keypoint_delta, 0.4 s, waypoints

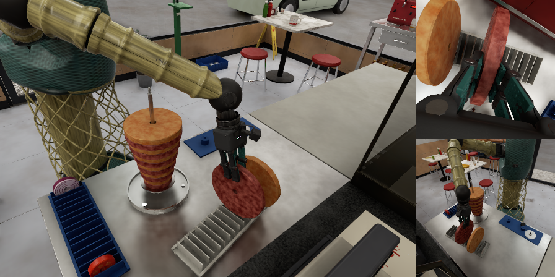R 103 543 561, 20 96 -19, -67 -1 -74, 20. Camera 744, 3 60 80, 100 -5 0

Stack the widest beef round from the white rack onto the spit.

R462375533444488416463461429
